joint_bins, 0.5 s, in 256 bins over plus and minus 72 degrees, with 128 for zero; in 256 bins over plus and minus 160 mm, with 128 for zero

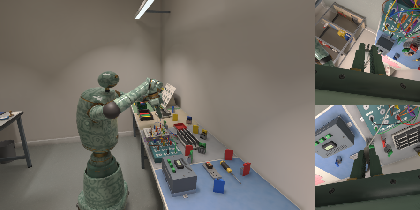R joints 132 55 -92 102 141 -120 88, 521 -294 333, 29 0 -96, 0 100 0, 10. L joints 86 34 -48 103 146 -100 25, 455 42 308, -19 -76 -62, 93 6 -36, 11. Torso joints 250. Base. Camera 536 -1411 730, -3 96 -28, 100 3 -1

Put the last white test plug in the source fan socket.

128 128 128 128 128 128 128 1 128 128 128 128 128 128 128 1 128 103 187 128
